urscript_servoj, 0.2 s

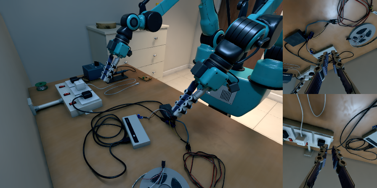R joints 7 34 123 6 57 -12, 741 -246 139, 55 2 -83, -5 100 -1, 15. L joints 0 27 126 17 65 -38, 665 109 141, 41 -27 -87, 56 83 1, 12. Torso joints 45. Camera 989 329 429, -52 -67 -53, -79 61 1
servoj([0.1272, 0.5997, 2.1513, 0.1047, 0.9930, -0.2098]) # right
rq_move(222) # right
servoj([0.0001, 0.4766, 2.1959, 0.3054, 1.1414, -0.6615]) # left
rq_move(229) # left
set_torso([0.045])

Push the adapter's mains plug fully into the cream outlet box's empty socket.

servoj([0.1530, 0.6644, 2.0496, 0.2540, 1.2544, -0.4241]) # right
servoj([-0.1169, 0.5185, 2.2024, 0.2504, 1.1216, -0.5437]) # left
